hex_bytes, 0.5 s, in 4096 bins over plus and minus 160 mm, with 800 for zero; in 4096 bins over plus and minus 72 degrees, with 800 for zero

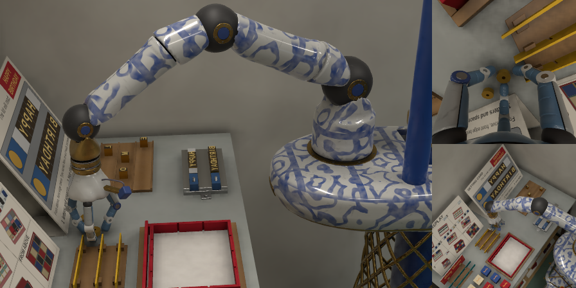R -273 834 1237, 0 100 1, -84 0 -55, 35, tips 0 -25 146, 22 13 146, -22 13 147. Base. Camera 851, -1 46 89, 100 2 0

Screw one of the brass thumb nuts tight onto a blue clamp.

800800800800800800DF180087780B7A37C880B8697BC801800800800
